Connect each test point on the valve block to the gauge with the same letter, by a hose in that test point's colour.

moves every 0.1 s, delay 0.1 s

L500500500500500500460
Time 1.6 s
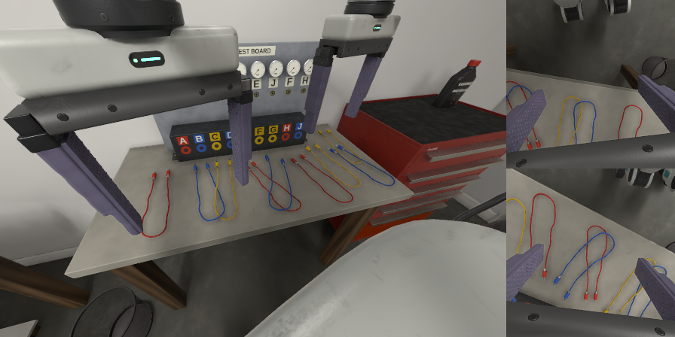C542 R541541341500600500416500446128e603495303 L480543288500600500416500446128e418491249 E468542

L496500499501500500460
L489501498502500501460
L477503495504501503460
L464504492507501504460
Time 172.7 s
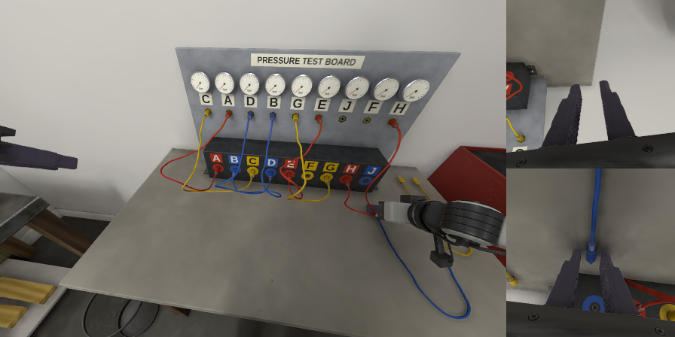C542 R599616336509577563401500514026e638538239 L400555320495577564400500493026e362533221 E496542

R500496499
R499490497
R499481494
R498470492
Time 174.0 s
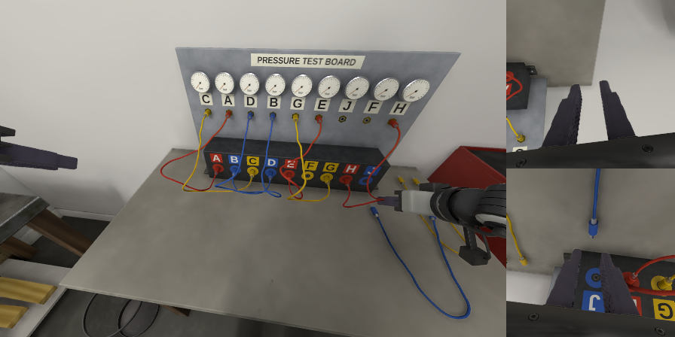C542 R599601332509577563401500514026e638537231 L400555320495577564400500493026e362533221 E496542

R501515499501497500500
R500523499501496500500
R500526500500497500500
R501522503
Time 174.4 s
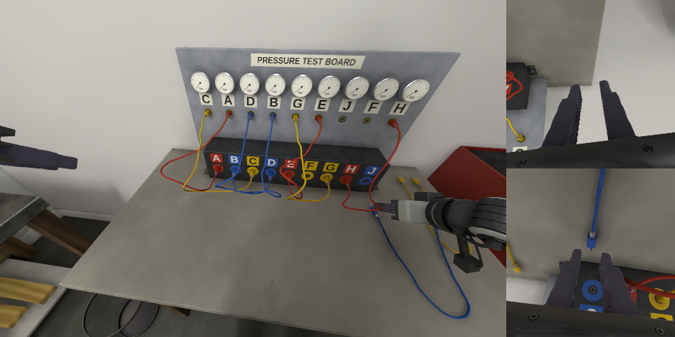C542 R599609332506576564400500509026e638536230 L400555320495577564400500493026e362533221 E496542

R501518506
R501514507
R500510506
R500507503
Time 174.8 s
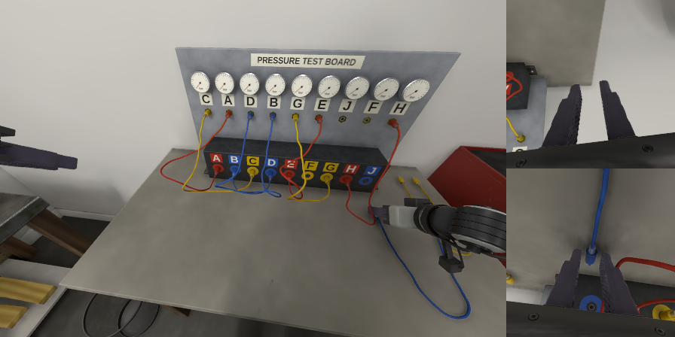C542 R599616334506577564400500509026e638537235 L400555320495577564400500493026e362533221 E496542

hold
hold
hold
R500502499500500500474
hold
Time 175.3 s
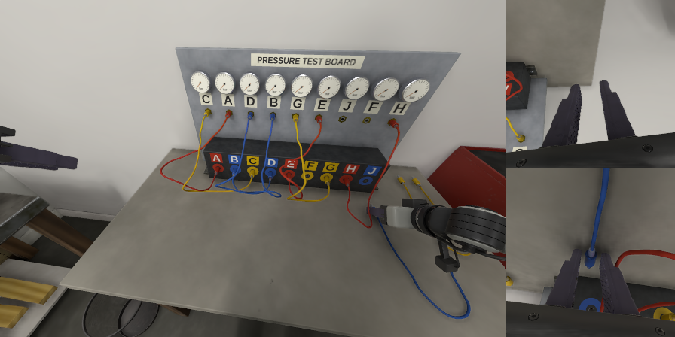C542 R599617335506576564400500509026e638537236 L400555320495577564400500493026e362533221 E496542

hold
hold
hold
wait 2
R500502500
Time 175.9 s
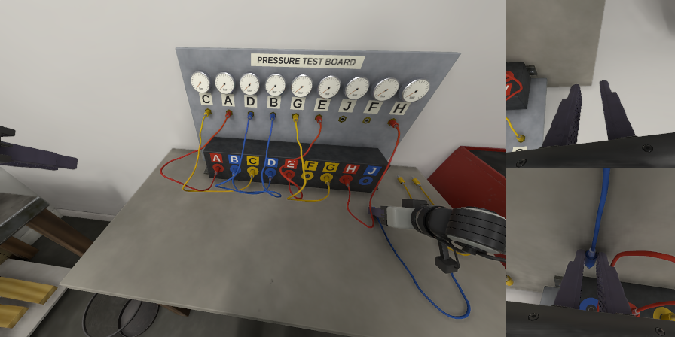C542 R599617335506576565400500509014e638537236 L400555320495577564400500493026e362533221 E496542

hold
hold
R501497502
R502492505499501500500
R502483511500503500500
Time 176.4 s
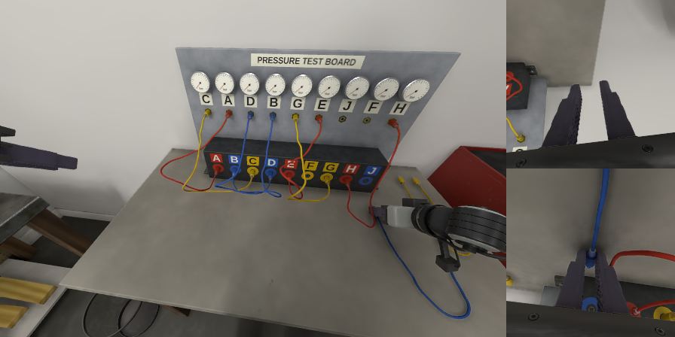C542 R600617335506577564400500509014e638537236 L400555320495577564400500493026e362533221 E496542

R500477516500503500500
R496477519500503500500
R491480520
R490486516
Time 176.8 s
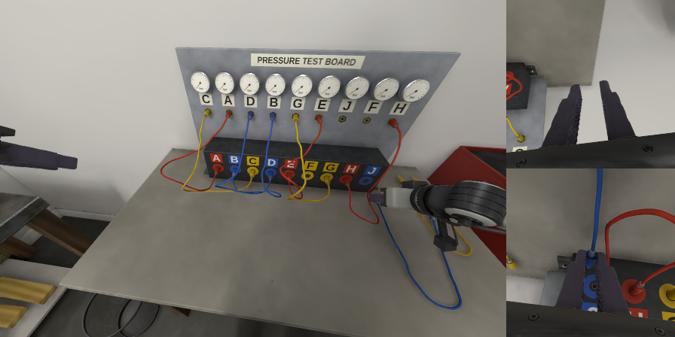C542 R598608342508577564401500513014e637537240 L400555320495577564400500493026e362533221 E496542

R493492509
R497496504
hold
hold
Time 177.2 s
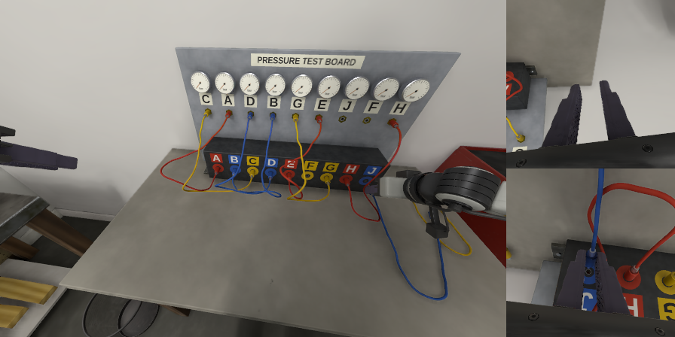C542 R596604346509577564401500513014e637537246 L400555320495577564400500493026e362533221 E496542

hold
R500500503500501500500
R500499506
R501498509
R502499509
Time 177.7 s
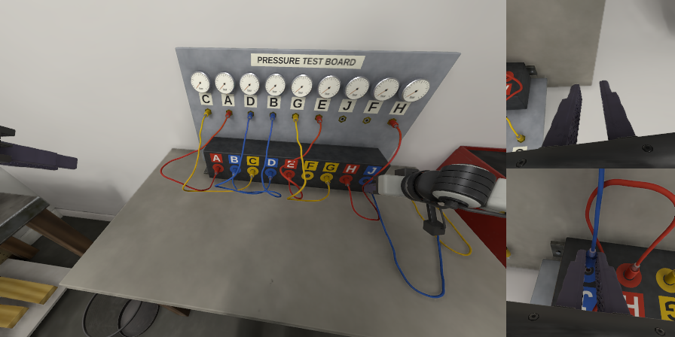C542 R596604348509577564401500514014e636537247 L400555320495577564400500493026e362533221 E496542

R501499508
R501500509
R501500510e498497509
R503498513e498496510
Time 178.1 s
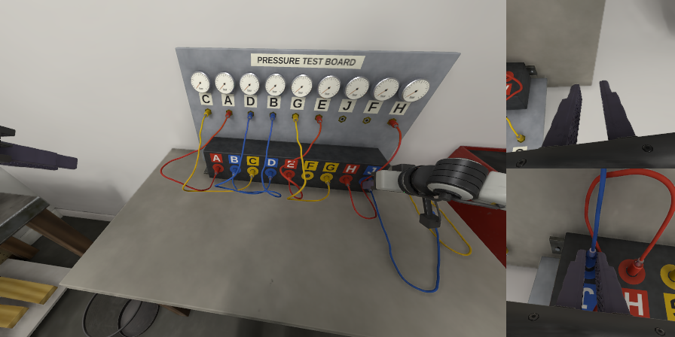C542 R596604351509577563401500514014e636538250 L400555320495577564400500493026e362533221 E496542

R503498515
R503498515
R504498518
R504498519
